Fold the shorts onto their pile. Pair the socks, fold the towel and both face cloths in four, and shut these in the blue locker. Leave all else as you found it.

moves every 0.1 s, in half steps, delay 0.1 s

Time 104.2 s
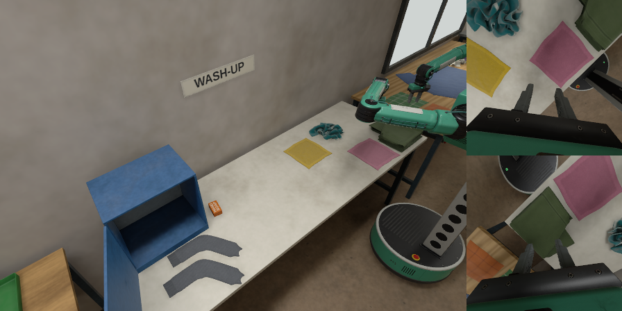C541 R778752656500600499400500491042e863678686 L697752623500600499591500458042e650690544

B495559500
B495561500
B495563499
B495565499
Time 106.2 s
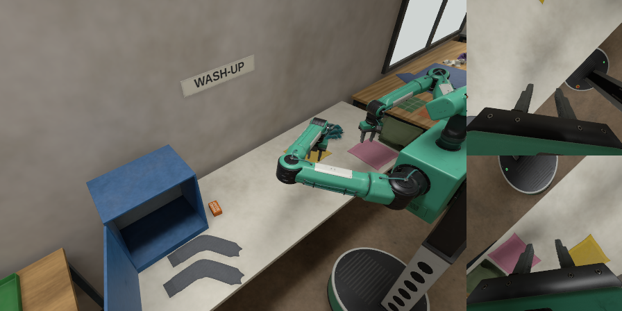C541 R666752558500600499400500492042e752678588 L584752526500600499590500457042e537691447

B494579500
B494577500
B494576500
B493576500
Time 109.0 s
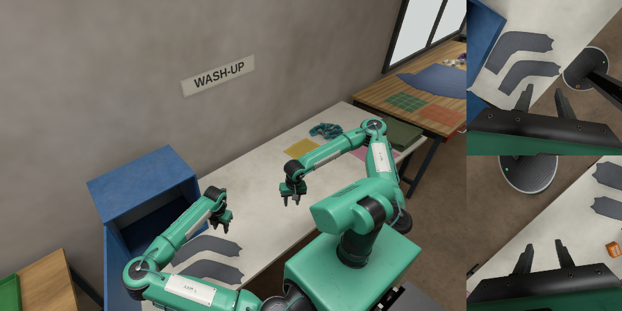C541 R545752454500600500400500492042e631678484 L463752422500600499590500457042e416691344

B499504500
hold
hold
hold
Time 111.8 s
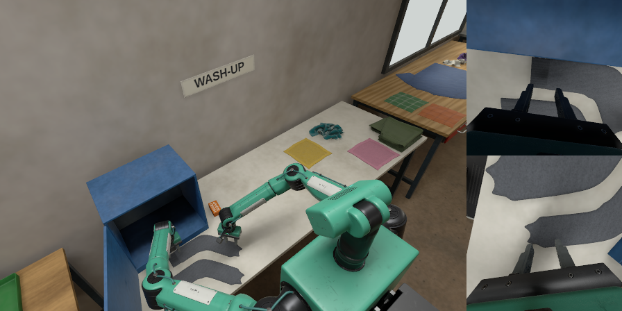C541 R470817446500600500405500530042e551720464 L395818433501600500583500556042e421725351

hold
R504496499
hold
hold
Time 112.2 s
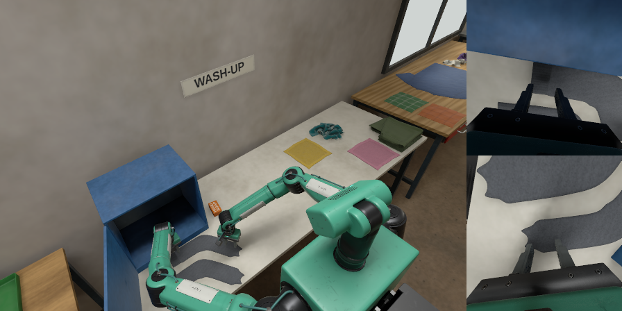C541 R470819446500600500405500531042e551721463 L394820433500600500581500558042e422726353

R502498502 L502498502
R505498503 L505496503
R505498503
hold
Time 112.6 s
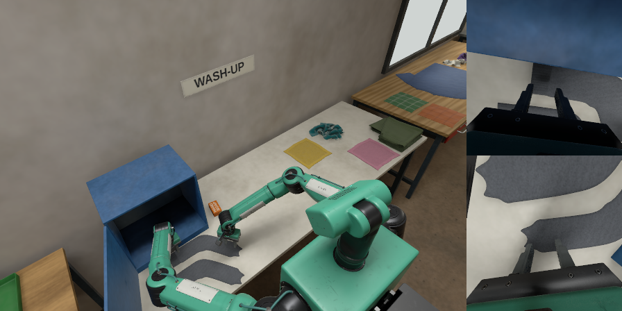C541 R470820446500600500405500531042e551722463 L394820434500600500581500558042e422726353

hold
hold
R502514500 L502512500
R502530502 L502528502
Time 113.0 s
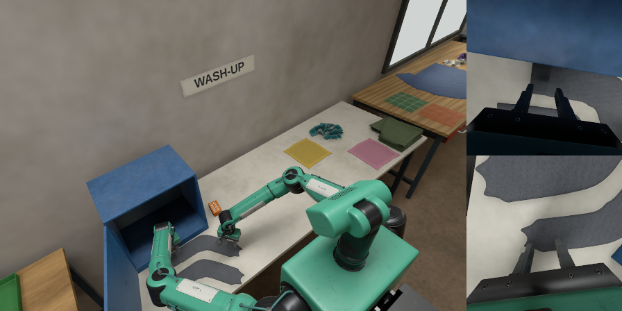C541 R470820447500600500405500531042e551722463 L394820434500600500581500558042e422726353

R502540502 L504538501
R500540502 L505536503
R500538500 L502536502
R502534500 L504534501
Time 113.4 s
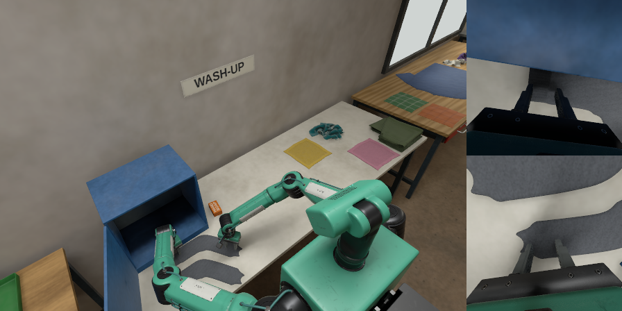C541 R469828447500600500405500531042e550727461 L394828434500600500581500558042e425731356

R502520500 L504520499
R502508500
hold
hold
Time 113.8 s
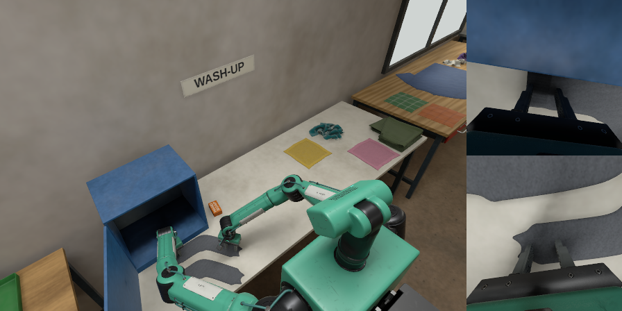C541 R469832447500600500405500531042e549730459 L394831435500600500581500558042e427734358

hold
R502504500
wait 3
R500504500500500500493 L506502499500500500493
R498504500500500500490 L506502501500500500490
R498504502500500500494 L509502502500500500490
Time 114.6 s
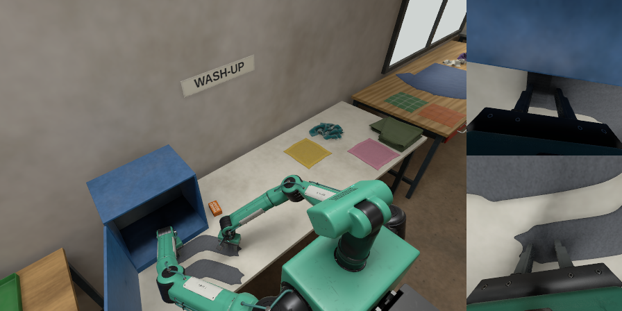C541 R469832447500600500405500531036e549730458 L394831435500600500581500558039e427734358

R498504502500502500490 L509502502500500500490
R498504502 L509502502
R497504503500500500495 L509502502500500500495
R497504503 L509502502
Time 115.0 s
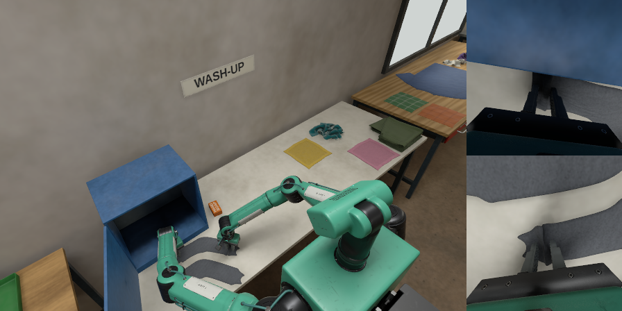C541 R468832447500600500405500532023e548730458 L395831435500600500581500559022e427734359

R498504500500500500494 L509502502500500498494
R498504500 L509502502
R498504500500500500496 L509502502500500500496
R496504501 L509502502
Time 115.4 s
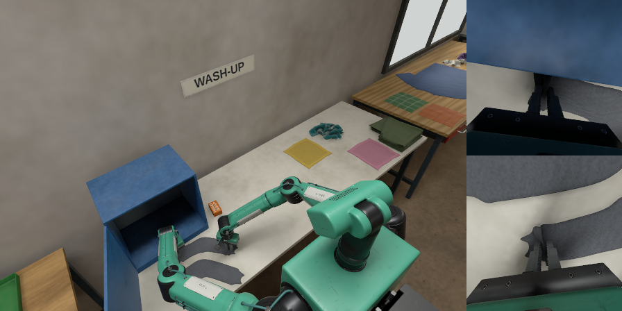C541 R467832448500600500405500532012e547731457 L396831436500600500581500559012e428734359

R497504503500500502495 L508502500500500500495
R497504503 L508502500
R498504502500500500500 L508502500
hold
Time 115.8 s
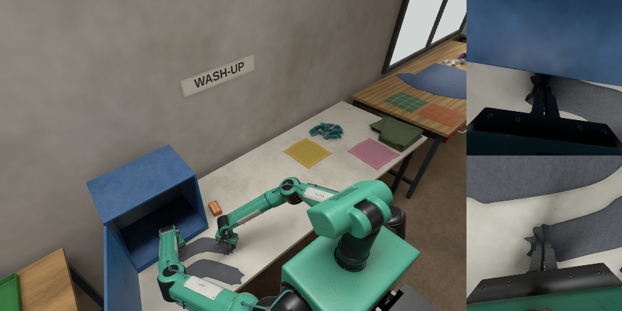C541 R466832448500600500405500531004e547731456 L396831437500600500581500559003e428734360

hold
hold
R504480499 L503478497
R504458499 L503454497
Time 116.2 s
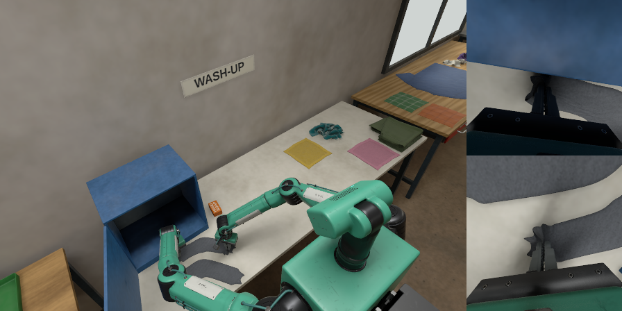C541 R465832448500600500405500531004e546731456 L397831437500600500581500559003e428734360

R502440498 L501438496
R503438493 L505436495
R503436493 L502436491
R503440493 L500438492
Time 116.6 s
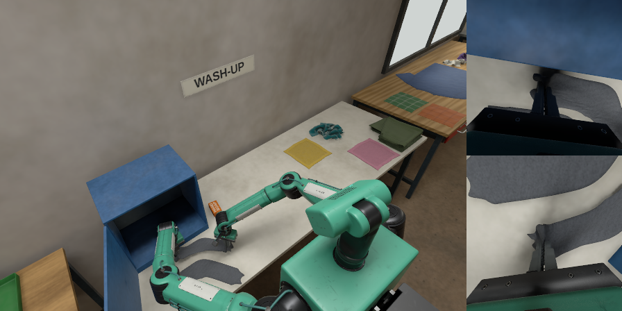C541 R465822448500600500405500532004e548725460 L397821436500600500581500559003e423727355

R500442492 L500440490
R500442490 L501442485
R500442484 L500442480e484466483
R500444480 L499444476
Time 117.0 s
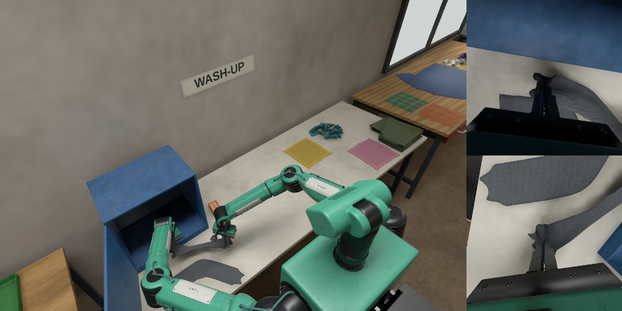C541 R465810446500600500405500532004e548717462 L396809434500600500581500559003e419721350

R497452470 L494450466
R496462462 L495464458
R499488459 L499490457
R503512460 L505514460
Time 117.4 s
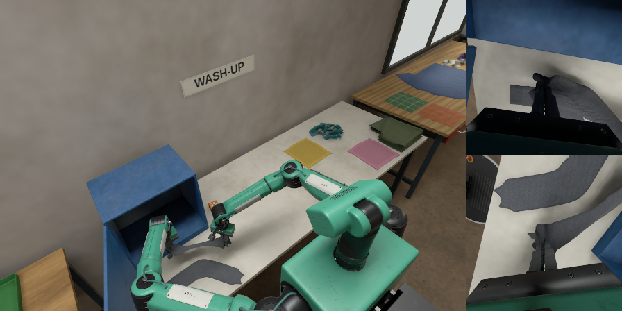C541 R464800441500600500405500532004e547711463 L395800428500600500581500559003e415714342

R508528461 L508528461
R510530463 L510530463
R510532463 L508530463
R508532463 L508530463
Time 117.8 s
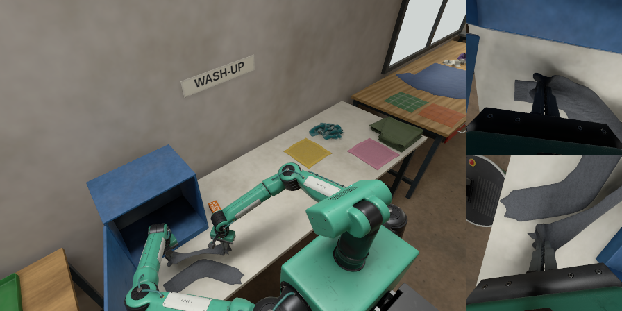C541 R464804433500600500405500532004e545713460 L396804420500600500581500559003e413715335

R509532465 L506530464
R509532467 L509532465
R509534467 L507534468
R507534468 L509536469
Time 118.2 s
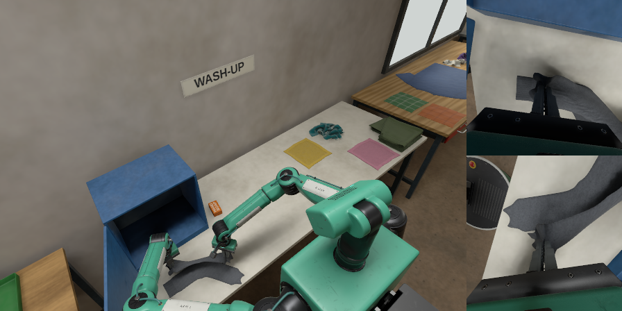C541 R465812426500600500405500532004e544718458 L397811413500600500581500559003e413717329

R507536470 L507536470
R508538472 L506536470
R506538472 L508538472
R506538472 L508538474
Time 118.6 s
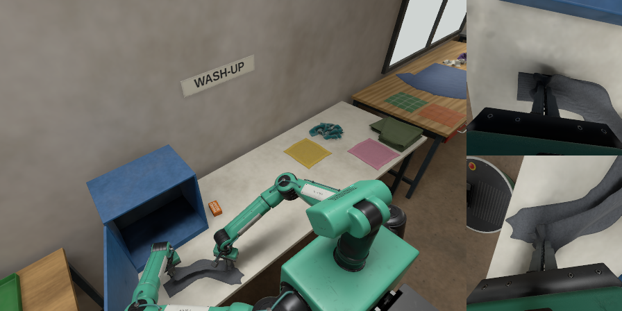C541 R466820419500600500405500532004e542723454 L398819406500600500581500559003e413720325

R506540474 L507538476
R507538478 L505536476
R505522487 L505522485
R503506495
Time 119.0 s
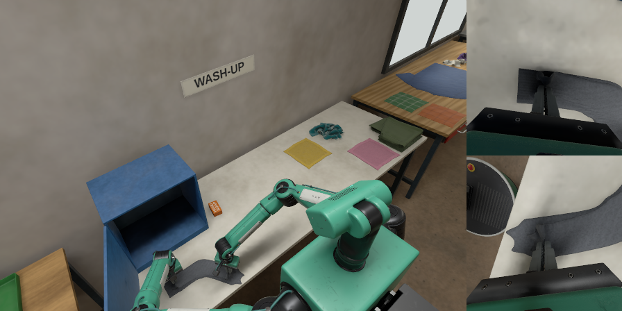C541 R467828414500600500405500532004e540728450 L399827401500600500581500559003e413724323

hold
hold
hold
L502498500
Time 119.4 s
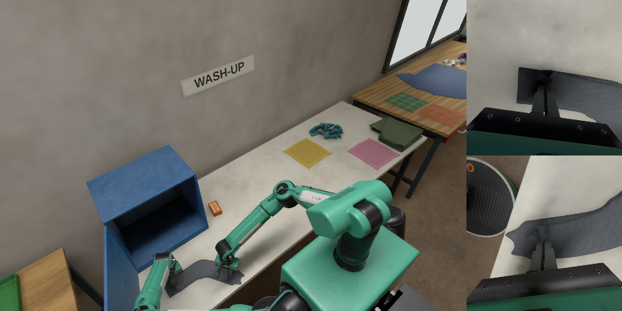C541 R467829414500600500405500532004e540729450 L399829401500600500581500559003e413724323

hold
R504496499
hold
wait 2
R507500496500500500510 L500498498500500500510
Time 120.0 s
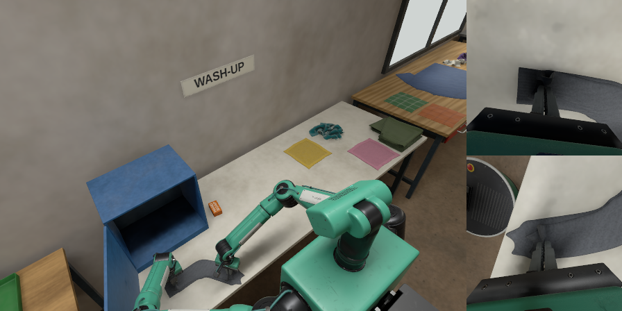C541 R467829414500600500405500532004e540729450 L399829401500600500581500559003e413724323

R511502495500500500519 L495500495500500500519
R513502495 L492500494
R514502497500500500511 L492500492500500500511
R514502497 L494500493
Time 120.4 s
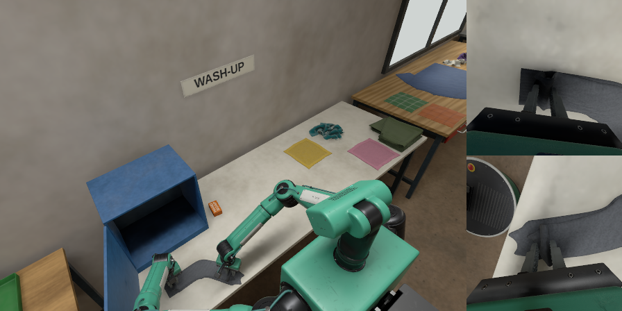C541 R469830413500600500405500532032e541729451 L398829400500600500581500558032e413725322

R514502497500500500511 L494502493500500500511
R513502495 L494500493
R514496497e498492502 L494496493
R512474499 L497478497
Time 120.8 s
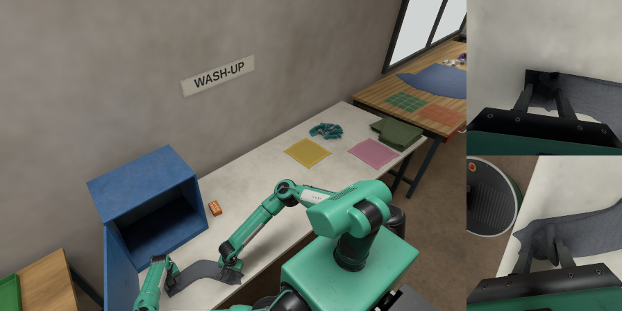C541 R471830412500600500405500532045e541729452 L396830398500600500581499559044e413725322

R513450503 L502460500
R519438510 L507448503e493474497
R527440512 L512448506
R537450518 L517450513
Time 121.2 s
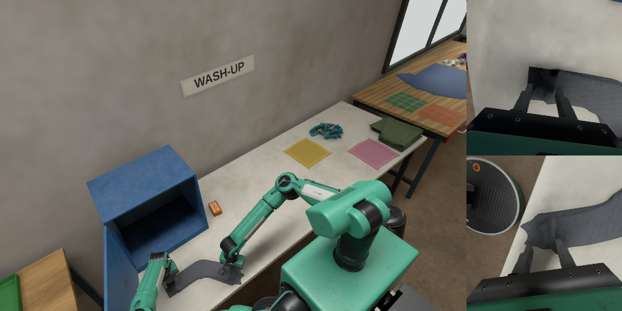C541 R474821413500600500405500532044e543722456 L396822398500600500581500558044e412721320

R541460519 L522458516
R530474514 L515474511
L509490504
R502498500
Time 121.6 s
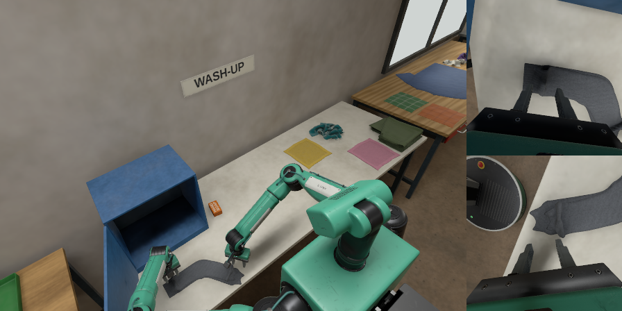C541 R480814416500600500405500532044e548716462 L399815401500600500581500559044e412718319

hold
hold
hold
L504496499
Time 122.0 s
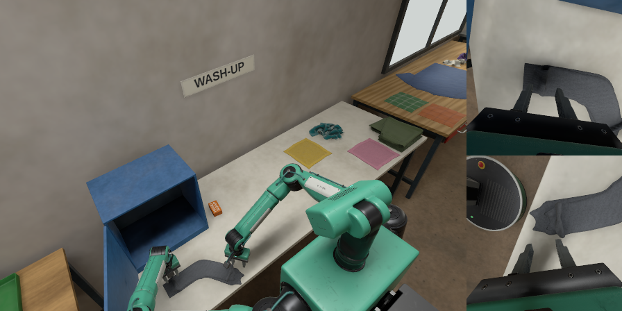C541 R480814416500600500405500532044e548716462 L399816401500600500581499559044e412718319

L504496499
hold
hold
R531484518505488503500 L521494510500508500500
R557468536510476506500 L539490520500516500500
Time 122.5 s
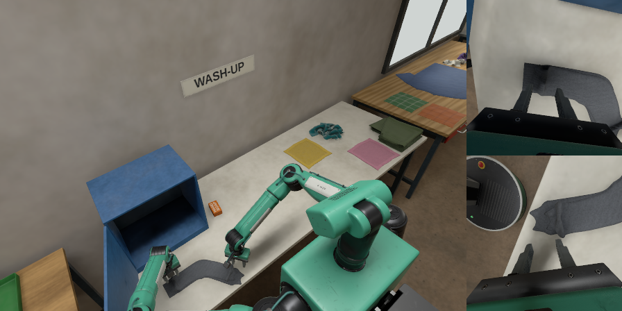C541 R480814416500600500405500531044e548716462 L399815401500600500581499558044e412718319

R572458547512470508500 L549488528500520502500
R574458547512468508500 L547490528500518502503
R569456544513468505500 L547494526500518500500
R567456542513470503500 L545498525500518500500
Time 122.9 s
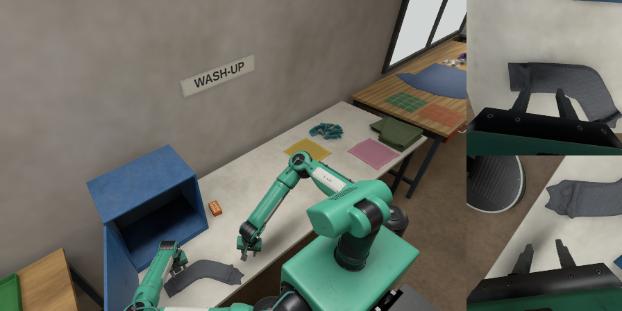C541 R494806426494599508401493509044e559706471 L408814407500600500588500547047e412718323

R565454543513472503500 L547500524500518500500
R565452545515470503500e560438528 L547500524500518500500
R565448545515470503500e558438520 L549502526500520500500
R563446543515470503500e562438519 L547504524500520500503e506504538
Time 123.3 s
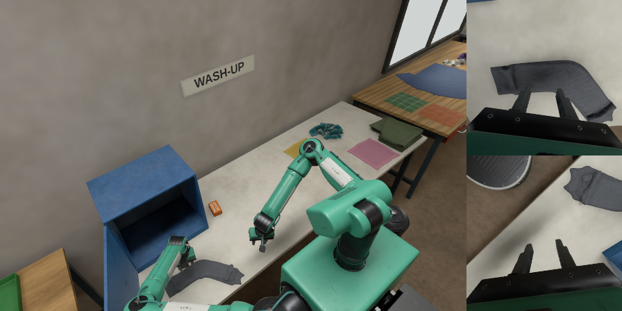C541 R507796435488598516401490487044e571695478 L417814412500600500594500535047e413719328

R561446542515472503500 L547506524500518500500
R559442544516472500500 L545506525500518500500
R559442542516472500500 L546512522500518500500
R552444540516474500500e576456508 L542512521500518500500
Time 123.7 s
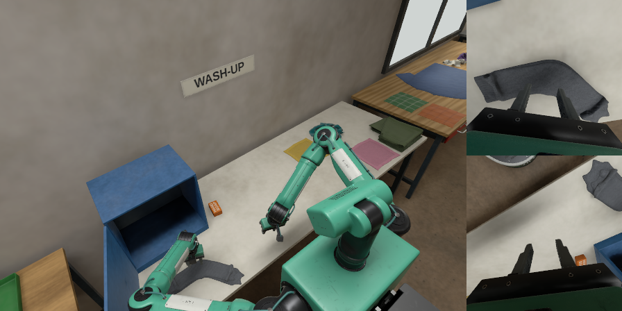C541 R519784444483596524406492466044e585682481 L426816418500600500598500521050e414720334

R534464523510484500500e550480505 L528508514
R514486509e519496502 L512502506
hold
R500500498502500500500
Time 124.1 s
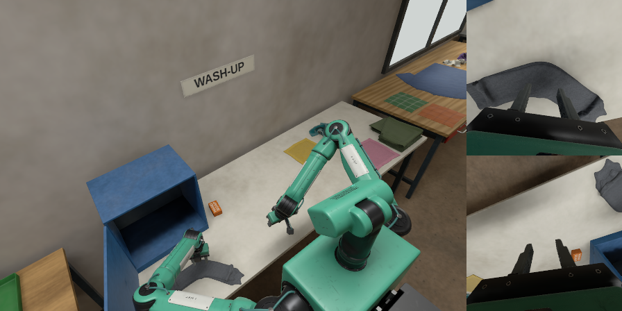C541 R525778449480594527410494456044e596676482 L431818420500600500599500515050e416721339

hold
hold
hold
R502498500
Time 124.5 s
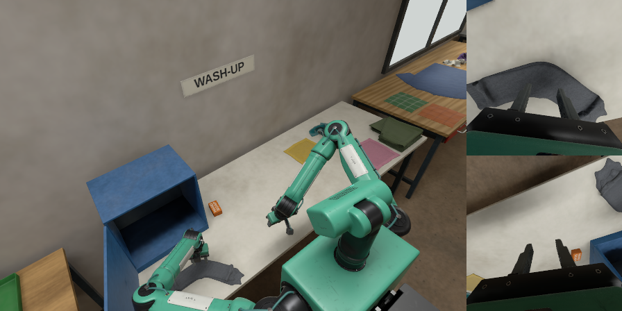C541 R525778448480594528410494456044e595676482 L431818420500600500599500515050e415721338

L500498498
hold
hold
L502498498
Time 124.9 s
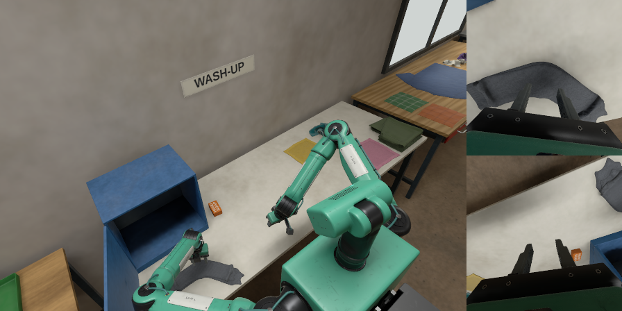C541 R525778448480594528410494456044e595676482 L430818420500600500599500515050e415721338

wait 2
L502510500
L504524499
L504532499
L502532500
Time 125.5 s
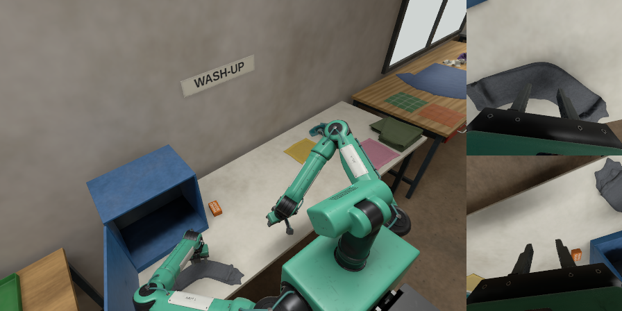C541 R525778448480594528410494456044e595676482 L431820420500600500599500515050e416722339

L502532500
L504530499
L504530499
L502528500
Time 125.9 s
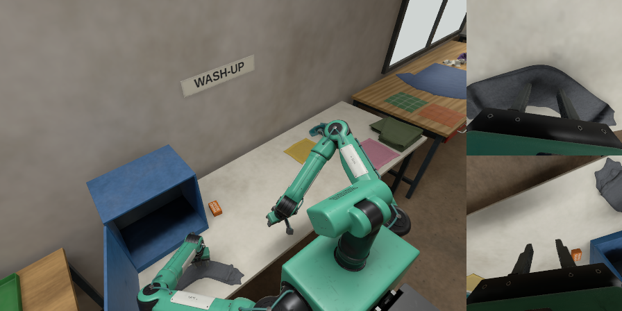C541 R525778449480594528410494456044e595676482 L431827420500600500599500516050e417726340

L502518500
hold
hold
hold
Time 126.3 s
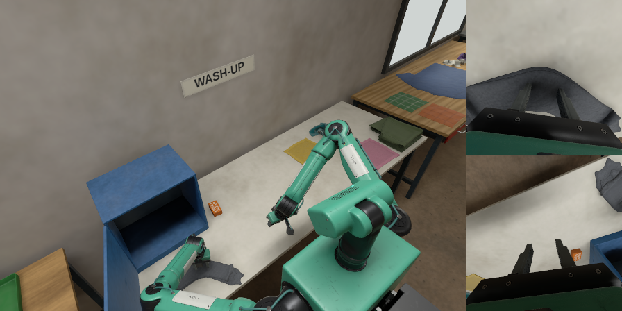C541 R525778448480594528410494456044e595676482 L431831420500600500599500516050e418728341

L502506498500502500493
hold
hold
hold
L503506497500500500494
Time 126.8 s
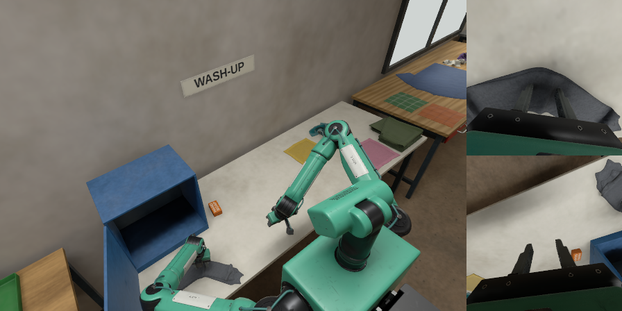C541 R525778448480594528410494456044e595676482 L431831420500600500599500515043e418728342

hold
hold
hold
L502506498500500500493
hold
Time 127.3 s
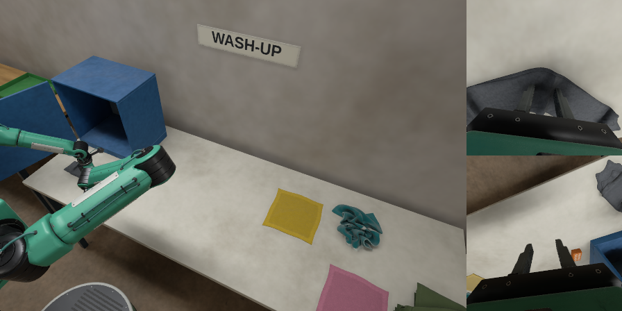C545 R378753438516594531419494559044e441650392 L309805508500600500560500420037e234703482

hold
hold
L499506496500500500494
hold
hold
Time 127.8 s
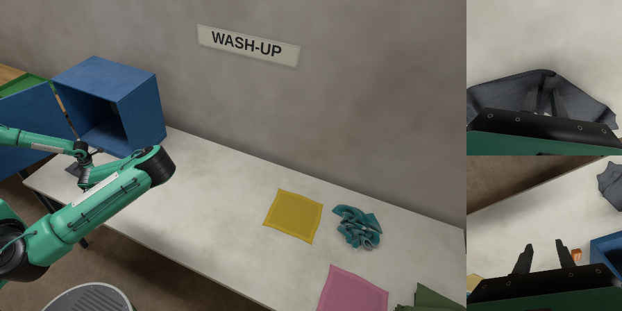C545 R378753438516594531419494559044e441650392 L309805508500600500560500420025e234703482

hold
L499506498500500500493
hold
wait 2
L499506496500500500494
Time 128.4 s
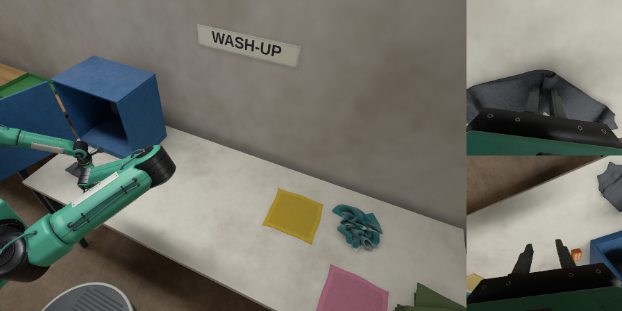C545 R378753438516594531419494559044e441650392 L309805508500600500560500420018e234703482

hold
hold
hold
L497506497500500500495
hold
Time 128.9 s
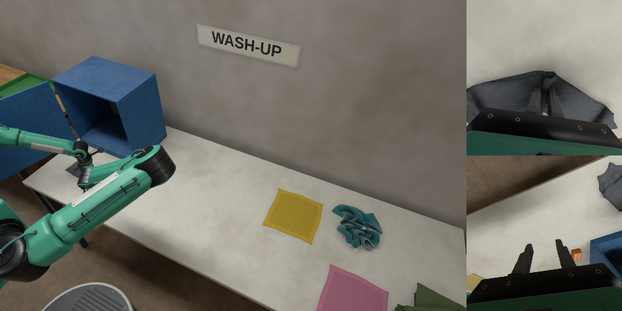C545 R378753438516594531419494559044e441650392 L309805508500600500560500420013e234703482

hold
hold
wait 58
L497476497
L497446495
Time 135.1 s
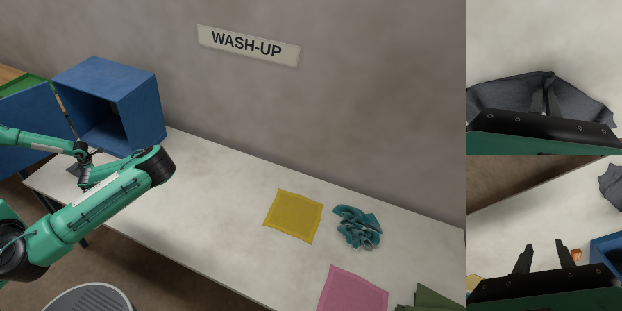C545 R378753438515594531419494559044e441650392 L309805508501600500560500420007e233703482

L501424498e487458509
L501420496
L503422497
L503424497
